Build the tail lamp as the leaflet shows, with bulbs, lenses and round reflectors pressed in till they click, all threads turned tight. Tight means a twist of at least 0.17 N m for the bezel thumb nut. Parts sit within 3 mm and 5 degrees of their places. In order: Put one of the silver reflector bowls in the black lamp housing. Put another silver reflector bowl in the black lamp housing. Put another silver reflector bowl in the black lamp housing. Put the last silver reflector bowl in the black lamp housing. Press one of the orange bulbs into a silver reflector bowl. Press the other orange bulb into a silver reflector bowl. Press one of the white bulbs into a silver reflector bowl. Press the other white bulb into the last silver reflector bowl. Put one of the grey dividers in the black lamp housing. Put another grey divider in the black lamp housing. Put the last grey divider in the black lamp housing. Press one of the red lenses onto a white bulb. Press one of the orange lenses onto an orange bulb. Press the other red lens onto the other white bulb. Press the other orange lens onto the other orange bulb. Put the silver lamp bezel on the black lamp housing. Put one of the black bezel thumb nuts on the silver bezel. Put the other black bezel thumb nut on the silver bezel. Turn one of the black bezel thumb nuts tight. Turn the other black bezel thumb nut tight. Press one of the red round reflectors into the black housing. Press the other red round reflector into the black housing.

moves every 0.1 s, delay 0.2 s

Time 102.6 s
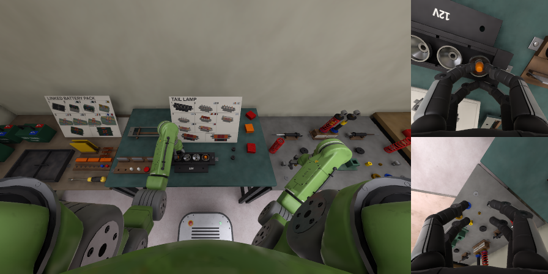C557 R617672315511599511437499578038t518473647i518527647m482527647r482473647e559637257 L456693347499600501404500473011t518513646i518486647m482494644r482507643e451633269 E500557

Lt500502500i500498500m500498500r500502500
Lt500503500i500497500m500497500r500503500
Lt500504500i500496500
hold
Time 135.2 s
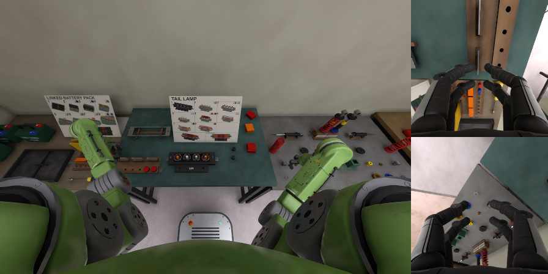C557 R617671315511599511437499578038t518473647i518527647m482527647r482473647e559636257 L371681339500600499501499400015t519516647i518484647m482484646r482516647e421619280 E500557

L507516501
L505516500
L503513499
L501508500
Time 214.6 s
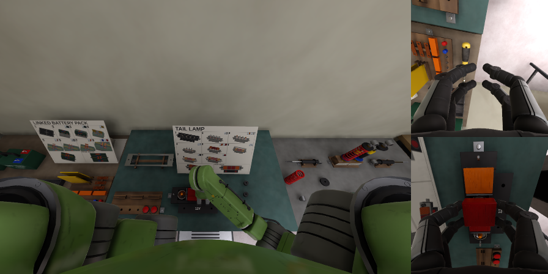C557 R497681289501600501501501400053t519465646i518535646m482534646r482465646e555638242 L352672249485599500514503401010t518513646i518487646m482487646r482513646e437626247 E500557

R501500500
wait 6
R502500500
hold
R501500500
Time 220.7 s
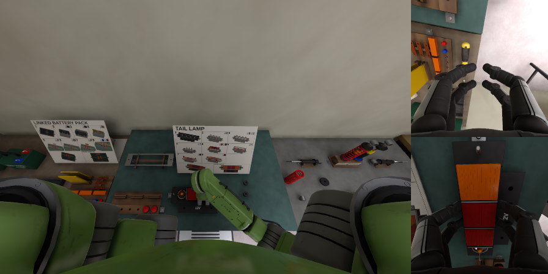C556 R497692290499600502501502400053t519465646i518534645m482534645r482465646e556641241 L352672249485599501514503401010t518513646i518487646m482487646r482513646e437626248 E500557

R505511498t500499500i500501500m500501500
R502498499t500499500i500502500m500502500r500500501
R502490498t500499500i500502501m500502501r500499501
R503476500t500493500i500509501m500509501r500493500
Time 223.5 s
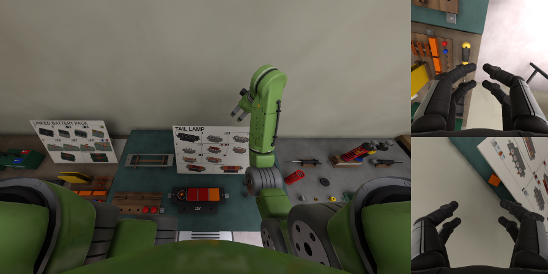C557 R542618368498589546433533433076t518454646i518545647m482546647r482454646e547617285 L352672249485599500514503401010t518513646i518487646m482487646r482513646e437626246 E500557

hold
B500501500
B500507500
B499519500
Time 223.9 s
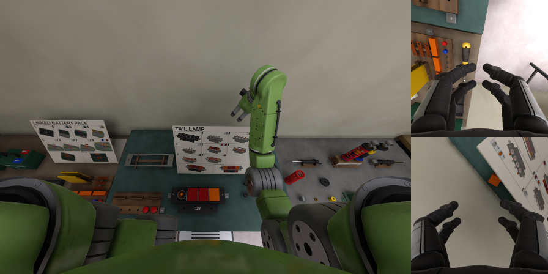C557 R542618368498589546434534433076t518454646i518545647m482546647r482454646e547617285 L352672249485599500514503401010t518513646i518487646m482487646r482513646e437626247 E500557

B497531500
B496541500
Re501497495 B495548500
B495551500
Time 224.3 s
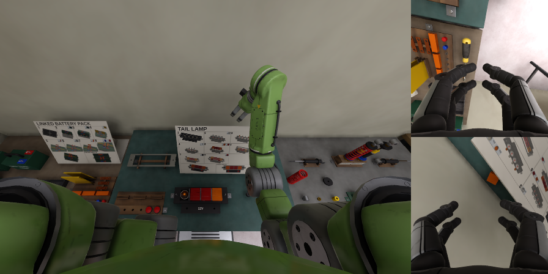C557 R541618368498589546433533433076t518454646i518545647m482546647r482454646e541617284 L351671249484599500514503401010t518513646i518487646m482487646r482513646e432626246 E500557

B496548500
B496541500
Re500498496 B497532500
B498520500
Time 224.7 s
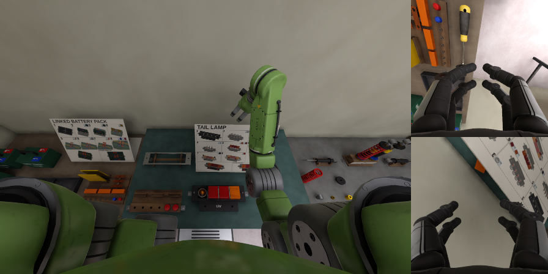C556 R543617368499589546434534433076t518454646i518545647m482546647r482454646e549617285 L353673249485599500514503401010t518513646i518487646m482487646r482513646e439626247 E500557

Re499498496
hold
hold
hold
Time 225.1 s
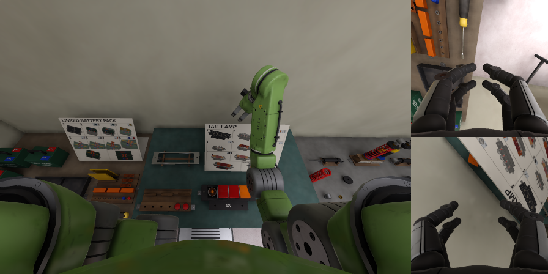C557 R544618368499589546434534433076t518454646i518545647m482546647r482454646e549617284 L354672249485599500514503401010t518513646i518487646m482487646r482513646e440626247 E500557

hold
hold
Re500498497 Le500501500
hold
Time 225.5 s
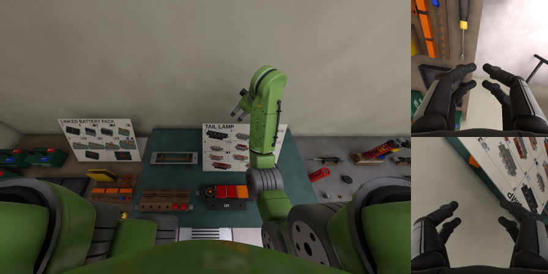C557 R542618368498589546433533433076t518454646i518545647m482546647r482454646e545617284 L352671249485599500514503401010t518513646i518487646m482487646r482513646e436626246 E500557

hold
hold
R507500504499503502500
R510500511498508503500
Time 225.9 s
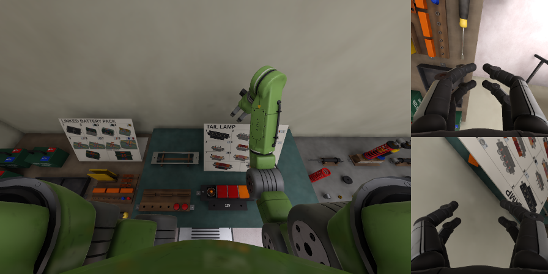C557 R542618368498589546434534433076t518454646i518545647m482546647r482454646e547616283 L352672249485599500514503401010t518513646i518487646m482487646r482513646e438626247 E500557

R517502519497513506500
R524506526495518508500
R531514530490522508500
R534522530486524508500
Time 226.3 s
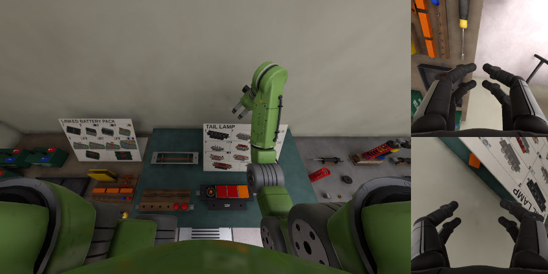C557 R545619371499590544427530438076t518454646i518545647m482546647r482454646e548615289 L352672249485599500514503401010t518513646i518487646m482487646r482513646e437626247 E500557

R532532525485521506500
R528541517485516504500
R522545509488509502500
R516545505491504501500
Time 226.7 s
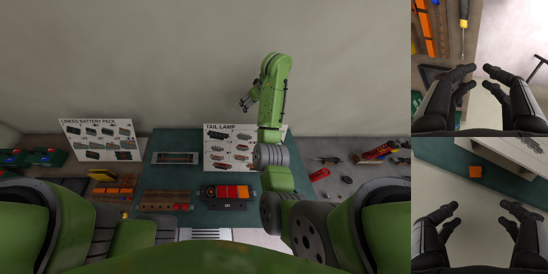C557 R560629385500597525407509465076t518454646i518545647m482546647r482454646e554608303 L352672249485599500514503401010t518513646i518487646m482487646r482513646e437626246 E500557

R512544502493501500500
R509542500495499500500
R508541499496498499500
R507539500497497499500
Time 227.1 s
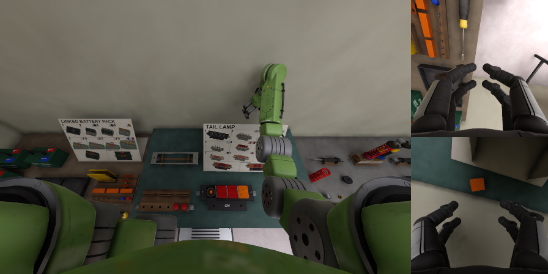C557 R567649388499600509404502472076t518454646i518545647m482546647r482454646e557608309 L352672249485599500514503401010t518513646i518487646m482487646r482513646e437626246 E500557

R506537499499496500500
R505535498499495500500
R503534498499495500500
R502533498499496500500
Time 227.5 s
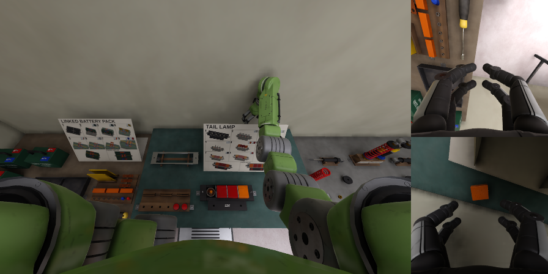C557 R570664388500600503405501469076t518454646i518545647m482546647r482454646e559611310 L352672249485599500514503401010t518513646i518487646m482487646r482513646e437626246 E500557

R501529498499497500500
R501525498
R501518498500499499500
R501511498500499499500
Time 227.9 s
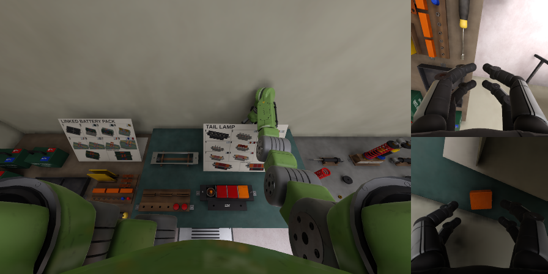C557 R571680388499600500407499462076t518454646i518545647m482546647r482454646e559612311 L352672249485599500514503401010t518513646i518487646m482487646r482513646e437626246 E500557

R500505499
hold
hold
hold
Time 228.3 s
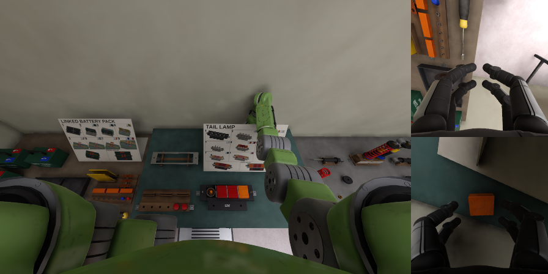C557 R571686387500600500408500461076t518454646i518545647m482546647r482454646e559612312 L352672249485599500514503401010t518513646i518487646m482487646r482513646e437626246 E500557

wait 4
R500499498
hold
R499498498
hold
hold
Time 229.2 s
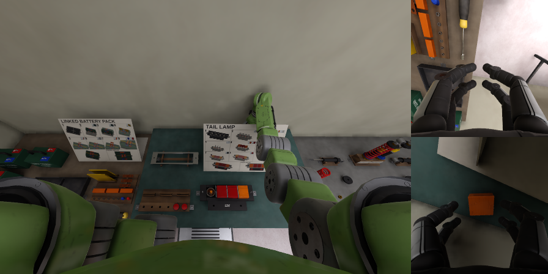C557 R571686387500600500408500461076t518454646i518545647m482546647r482454646e559612312 L352672249485599500514503401010t518513646i518487646m482487646r482513646e437626246 E500557

hold
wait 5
R500503499
R499508499
R498514499500499501500
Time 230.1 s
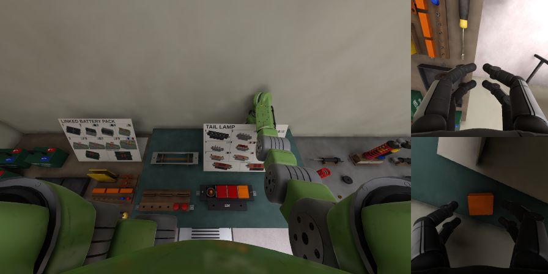C557 R571686387500600500408500461076t518454646i518545647m482546647r482454646e559612312 L352672249485599500514503401010t518513646i518487646m482487646r482513646e437626246 E500557

R498517498
R499517498500499500500
R500514499
R500508499
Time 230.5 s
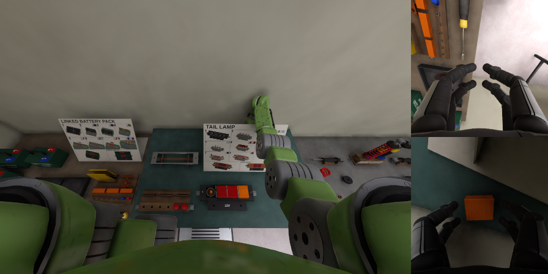C557 R570693387499600499408499460076t518454646i518545647m482546647r482454646e559611313 L352672249485599500514503401010t518513646i518487646m482487646r482513646e437626246 E500557

R500503499500500500500
R501500499
hold
R500500498
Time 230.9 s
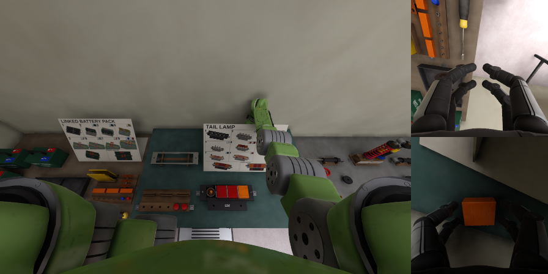C557 R570696387500600499409499460076t518454646i518545647m482546647r482454646e559608315 L352672249485599500514503401010t518513646i518487646m482487646r482513646e437626246 E500557

hold
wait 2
Rt500506500i500494500m500494500r500506500
Rt500512500i500489500m500489500r500511500
Rt500512500i500488500m500488500r500512500
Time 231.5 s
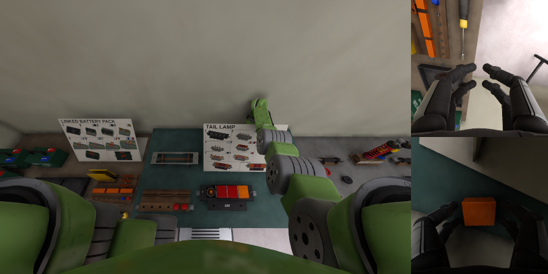C557 R570697387500600499409499460075t518454646i518545647m482546647r482454646e559608316 L352672249485599500514503401010t518513646i518487646m482487646r482513646e437626246 E500557

Rt500501500i500498500m500498500r500502500
Rt500508499i500487498m500487498r500513498
Rt500520495i500471492m500472492r500528492
Rt500530491i500458485m500458485r500542485
Rm500460485
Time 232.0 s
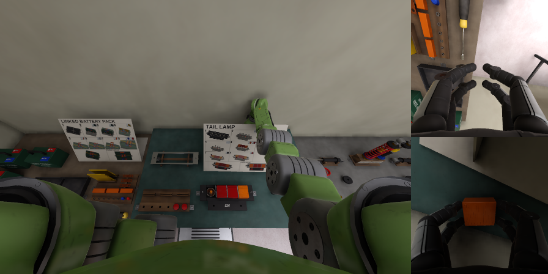C557 R570696387500600499409499460059t518463646i518537647m482537647r482463647e559608316 L352672249485599500514503401010t518513646i518487646m482487646r482513646e437626246 E500557

hold
hold
R500492498
R500485499
R499477499501502500500
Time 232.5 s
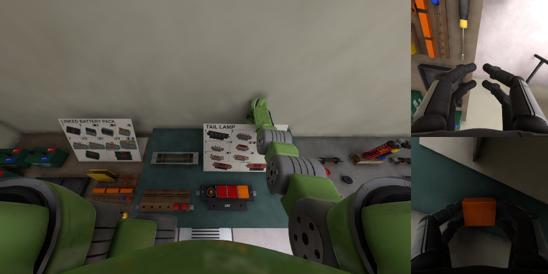C557 R570696387500600499408499460054t518465646i518535646m482534646r482465646e559608316 L352672249485599500514503401010t518513646i518487646m482487646r482513646e437626246 E500557

R497469499501504500500
R495466498501505500500
R495464499501506500500
R495463499501506500500
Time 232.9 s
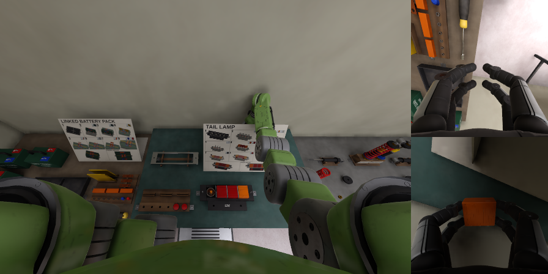C557 R569685387500600501407500463054t518465646i518535646m482534646r482465646e558612311 L352672249485599500514503401010t518513646i518487646m482487646r482513646e437626246 E500557

R495461500501506500500
R495459499501507501500
R494458499501507501500
R493455498502507500500
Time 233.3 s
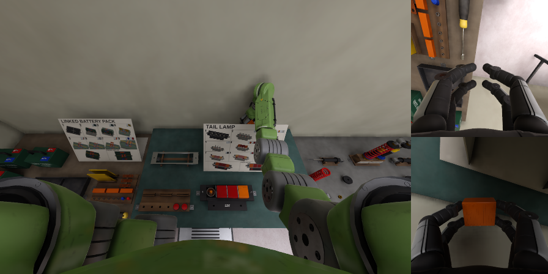C557 R567669388500600503404501472054t518465646i518535646m482534646r482465646e557613309 L352672249485599500514503401010t518513646i518487646m482487646r482513646e437626246 E500557

R493452497502507500500
R492450496503507501500
R490448494504505501500
R487446491507500501500
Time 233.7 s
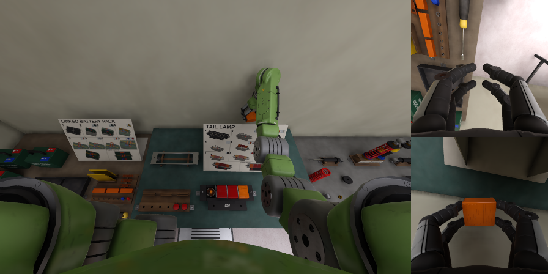C557 R564649387500600507401501483053t518465646i518535646m482534646r482465646e556610309 L352672249485599500514503401010t518513646i518487646m482487646r482513646e437626246 E500557

R484446488511493500500
R480450482516484498500
R478456476520476496500
R478468474522471493500
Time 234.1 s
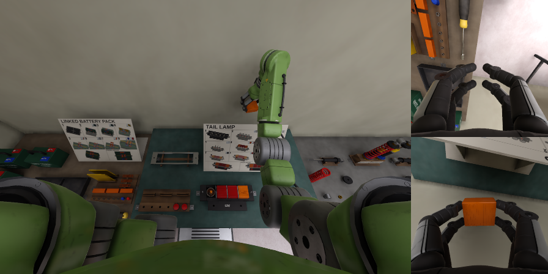C557 R557626383499598522402504479053t518465646i518535646m482534646r482465646e554605305 L352672249485599500514502401010t518513646i518487646m482487646r482513646e437626246 E500557

R478480474522469490500
R479491474522469486500
R480498473522469483500
R478505467519470480500
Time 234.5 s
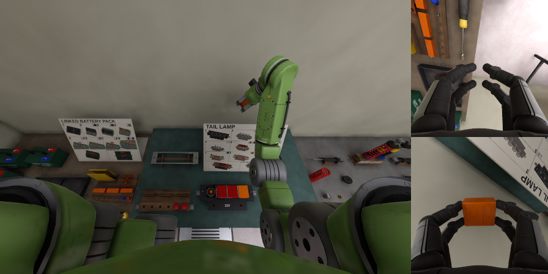C557 R548614375495588548418524448053t518465646i518535646m482534646r482465646e550614291 L352672249485599500514503401010t518513646i518487646m482487646r482513646e437626247 E500557

R474510460516472479500
R473515454510476481500
R473519451504481483500
R474525451497485486500
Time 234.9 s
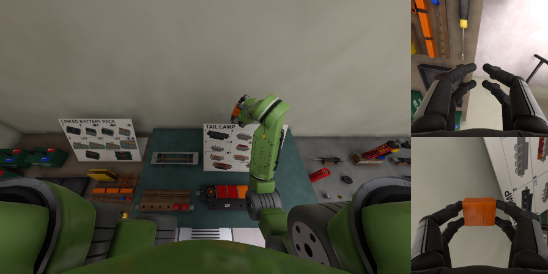C557 R536616359491571570464563431053t518465646i518535646m482534646r482465646e547629269 L352672249485599500514502401010t518513646i518487646m482487646r482513646e437626246 E500557

R476529451491489489500
R477533451485492492500
R477535451480495494500
R478537451478497496500
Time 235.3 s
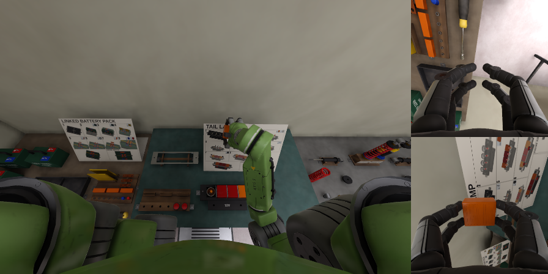C556 R526625341491575566490565425053t518465646i518535646m482534646r482465646e548633248 L352672249485599500514503401010t518513646i518487646m482487646r482513646e437626247 E500557

R479539452477499497500
R480542453477500497500
R480544456477500497500
R482547460479500498500
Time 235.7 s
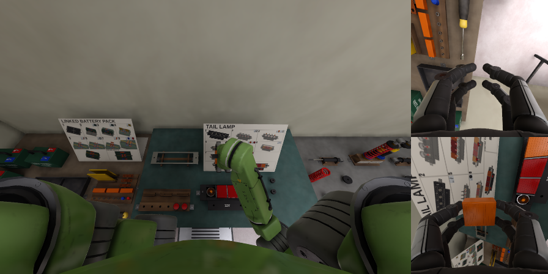C557 R515644316495593536499536407053t518465646i518535646m482534646r482465646e553629240 L352672249485599500514503401010t518513646i518487646m482487646r482513646e437626247 E500557

R484549464481500498500
R488547472485500499500
R491543480490501499500
R494536487494501500500
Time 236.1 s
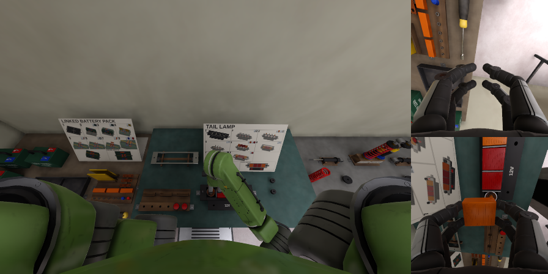C557 R508665298500600508502508400053t518465646i518535646m482534646r482465646e555630239 L352672249485599500514503401010t518513646i518487646m482487646r482513646e437626247 E500557

R497529493496500500500
R499521497
R501513498
R501505499
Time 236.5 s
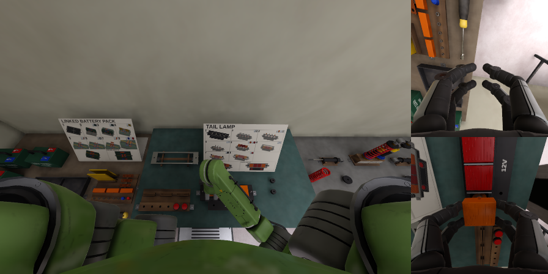C557 R506680293501600500501500400053t518465646i518535646m482534646r482465646e556635239 L352672249485599500514503401010t518513646i518487646m482487646r482513646e437626247 E500557

hold
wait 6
R501500500
R501501500
hold
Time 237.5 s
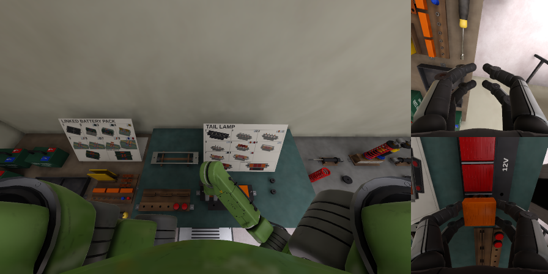C557 R505682293500600500501500400053t518465646i518535646m482534646r482465646e557637238 L352672249485599500514503401010t518513646i518487646m482487646r482513646e437626247 E500557

R501500500
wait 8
R501501500
R501503500
R500505500
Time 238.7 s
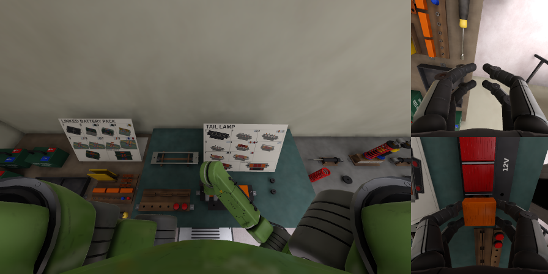C557 R506682293500600500501500400053t518465646i518535646m482534646r482465646e557637238 L352672249485599500514503401010t518513646i518487646m482487646r482513646e437626247 E500557

R500505501
R501504501
R501504500
R501504500
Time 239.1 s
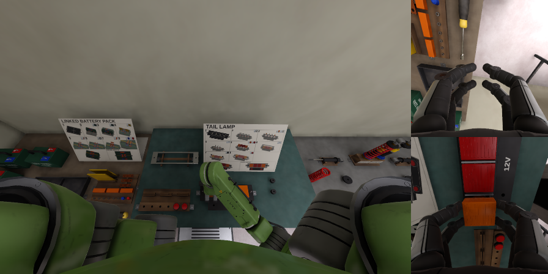C557 R505684293501600500501500400053t518465646i518535646m482534646r482465646e557637238 L352672249485599500514503401010t518513646i518487646m482487646r482513646e437626247 E500557

R502504500
R504504499
R504504499
R503504500
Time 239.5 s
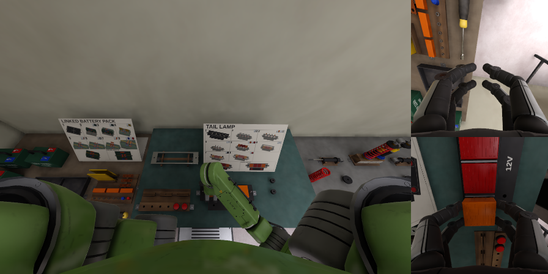C557 R506686293500600500501500400053t518465646i518535646m482534646r482465646e557638238 L352672249485599500514503401010t518513646i518487646m482487646r482513646e437626247 E500557

R501505500
R501505500
R501505500
R501505499
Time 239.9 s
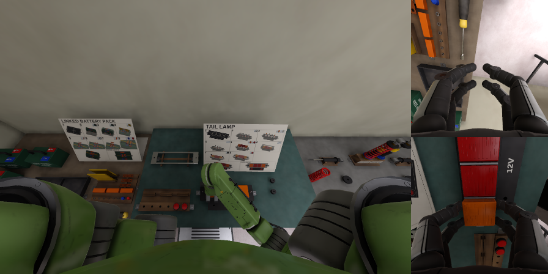C557 R506688293500600500501500400053t518465646i518535646m482534646r482465646e557638237 L352672249485599500514503401010t518513646i518487646m482487646r482513646e437626247 E500557

R501505499
R501505500
R501505500
hold
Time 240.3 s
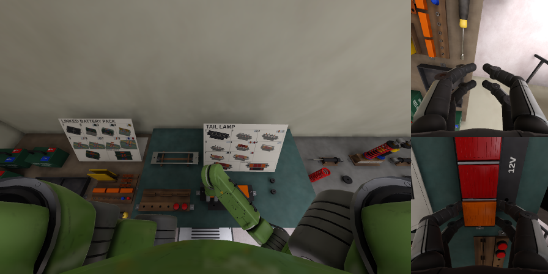C557 R507690293501600500501500400053t518465646i518535646m482534646r482465646e558638237 L352672249485599500514503401010t518513646i518487646m482487646r482513646e437626247 E500557

hold
R501502500
R501504499
R502507499
R502510498
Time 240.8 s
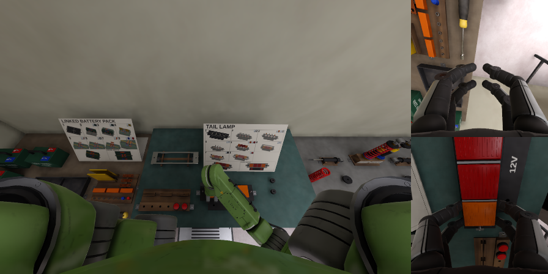C556 R507692294501600500501500400053t518465646i518535646m482535646r482465646e557639237 L352672249485599500514503401010t518513646i518487646m482487646r482513646e437626247 E500557

R503512498499500500500
R503513497
R503514497
R504514497
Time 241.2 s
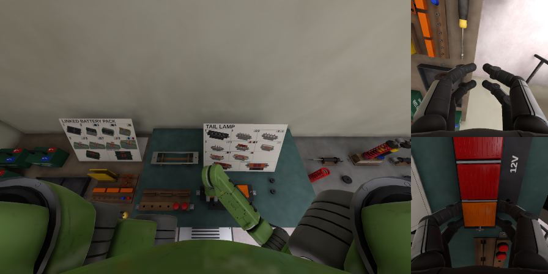C556 R506692294500600500501500400053t518465646i518535646m482534646r482465646e557639237 L352672249485599501514503401010t518513646i518487646m482487646r482513646e437626248 E500557

R504515497
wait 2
R504514497t500516497i500477495m500477495r500523495
Rt500502500i500497500m500498500r500503500
R504513497t500499500i500501500m500501500r500499500
R504511497t500499500i500501500m500501500
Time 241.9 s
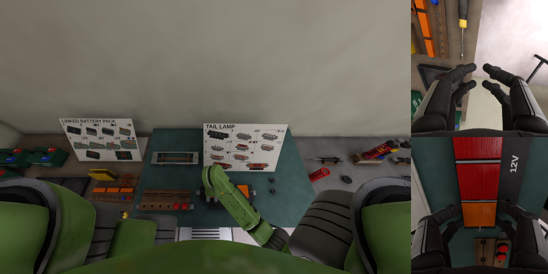C556 R507692294500600501501501400054t518465646i518535645m482534646r482464646e558639237 L352672249485599501514503401010t518513646i518487646m482487646r482513646e437626248 E500557

R502502498t500499500i500502500m500502500r500501500
R502496498t500499500i500502500m500502500r500499500
R502486498t500493500i500509500m500509500r500493500
R499476501t500486500i500514501m500514501r500486500
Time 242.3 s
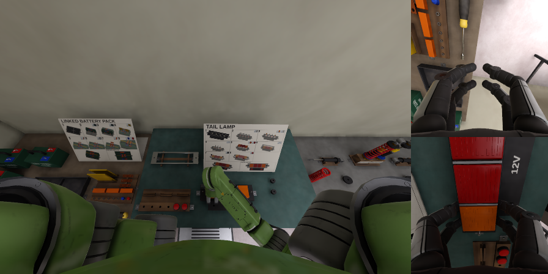C557 R507694292500600499501499400059t518461646i518536646m482536646r482461646e558639236 L352672249485599500514503401010t518513646i518487646m482487646r482513646e437626246 E500557

R488473511t500481500i500517501m500518501r500481500
R476476523t500489500r500488500
R465484533i500507500r500495500
R459493539
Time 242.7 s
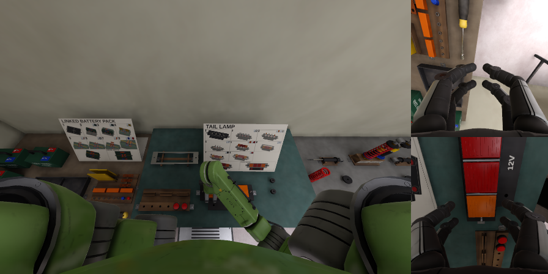C556 R503685296500600500501500400091t518445646i518551647m482552647r482446646e555638239 L352672249485599501514503401010t518513646i518487646m482487646r482513646e437626247 E500557

R457497541
R457497541
R457497541
R457497540
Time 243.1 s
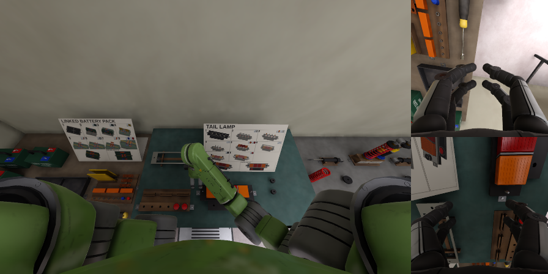C557 R486682312501600499501499400096t518444646i518556647m482556647r482444646e540636256 L352672249485599500514503401010t518513646i518487646m482487646r482513646e437626247 E500557

R457497540500501501500
R458498539
R463499535
R470501529
